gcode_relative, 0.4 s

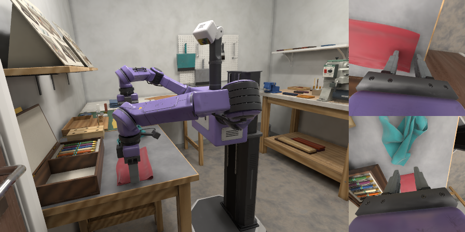R 494 -17 135, 0 1 -100, -100 -3 0, 38. L 497 305 20, 0 -4 -100, 1 100 -4, 44. Base. Camera 487 905 376, -22 -94 -26, -97 24 -5

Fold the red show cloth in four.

T1 G91 G1 X-0.8 Y-64.7 Z17.1 A0.0 B0.2 C1.4 S42.3
T2 G91 G1 X-0.7 Y-5.3 Z-3.2 A0.0 B0.0 C0.0 S35.6
